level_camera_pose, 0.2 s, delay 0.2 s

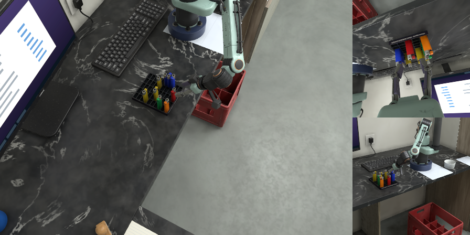R 24 874 577, -57 76 31, -48 0 -88, 41. Camera 991, 0 88 47, 100 0 0
R506718394443576531452500412041

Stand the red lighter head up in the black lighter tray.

R509702392451583527452501412041
